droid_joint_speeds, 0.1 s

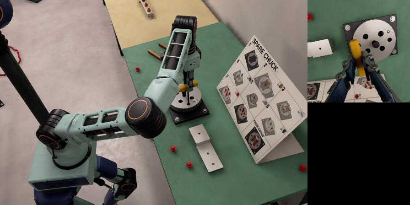R joints 24 69 99 89 111 -98 -128, 504 208 176, 0 1 -100, -30 95 1, 17. Torso joints 330. Base. Camera 416 -611 1015, -5 66 -75, 99 -6 -12

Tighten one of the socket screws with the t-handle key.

[0.02, -0.22, -0.26, -0.03, 0.27, 0.20, 1.90, 1.00, 0.000, 0.000, 0.000, 0.00]
